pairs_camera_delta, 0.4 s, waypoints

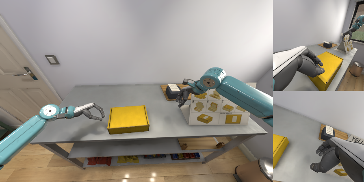R 257 71 544, -30 85 43, 24 -36 90, 38, tips 15 20 125, 21 73 125, 5 73 125. L -199 147 518, 74 63 24, -37 68 -63, 5, tips 15 -36 125, 21 -56 125, 4 -55 125. Base. Camera 603, 0 -77 -64

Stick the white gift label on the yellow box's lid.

R: grip=-1 thumb thumb_x=+0 thumb_y=+0 thumb_z=+0 index index_x=+0 index_y=+0 index_z=+0 middle middle_x=+0 middle_y=+0 middle_z=+0 | L: position x=+1 y=+0 z=-1 grip=-5 thumb thumb_x=+0 thumb_y=-8 thumb_z=-3 index index_x=+0 index_y=+5 index_z=-2 middle middle_x=+0 middle_y=+3 middle_z=-1 | base forward=+0 left=+0 turn_left=+0.0
